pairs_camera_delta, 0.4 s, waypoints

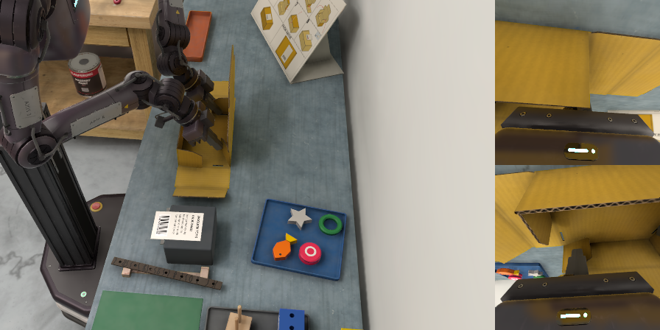R -81 -55 1306, 53 56 64, 3 -76 65, 0. L -88 -168 1443, 57 54 62, 2 -77 64, 3. Base. Camera 1020, 2 -64 -77

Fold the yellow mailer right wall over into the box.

R: position x=+13 y=-6 z=+6 rotation rx=+0.1 ry=-0.1 rz=+0.0 | L: position x=-1 y=+4 z=+6 rotation rx=+0.3 ry=+0.4 rz=-0.5 grip=-3 | base forward=+0 left=+0 turn_left=+0.0
